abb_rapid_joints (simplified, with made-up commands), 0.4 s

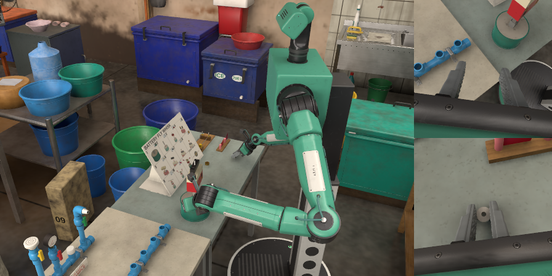R joints -36 -5 29 100 -147 23 -26, 263 -458 17, 65 -26 -71, -36 -93 1, 19. L joints -17 57 4 117 -90 61 126, 444 344 305, 30 -64 -70, -91 -42 -1, 50. Torso joints 847. Base. Camera 337 1480 1277, 4 -86 -51, -100 -5 0
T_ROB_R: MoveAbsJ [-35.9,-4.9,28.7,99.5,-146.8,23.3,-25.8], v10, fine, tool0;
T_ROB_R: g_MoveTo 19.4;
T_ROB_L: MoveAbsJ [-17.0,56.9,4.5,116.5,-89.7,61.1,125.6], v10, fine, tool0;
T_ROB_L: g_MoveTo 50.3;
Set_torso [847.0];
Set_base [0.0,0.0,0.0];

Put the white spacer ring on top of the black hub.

T_ROB_R: MoveAbsJ [-37.7,-6.7,29.9,107.6,-148.7,29.4,-24.8], v150, fine, tool0;
T_ROB_R: g_MoveTo 0.3;
